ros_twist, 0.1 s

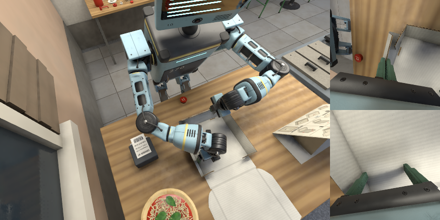R 580 -76 15, 2 0 -100, 1 100 0, 100. L 369 54 102, -38 -1 -93, 93 0 -38, 3. Base. Camera 690 -329 835, -49 16 -86, 37 93 -4

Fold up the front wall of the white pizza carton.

right_twist: {linear: {x: 0.000, y: 0.000, z: 0.000}, angular: {x: 0.00, y: 0.00, z: 0.00}}
right_gripper: {position: 0.100}
left_twist: {linear: {x: -0.036, y: 0.002, z: -0.004}, angular: {x: 0.01, y: -0.56, z: 0.02}}
left_gripper: {position: 0.000}
cmd_vel: {linear: {x: 0.000, y: 0.000}, angular: {z: 0.00}}
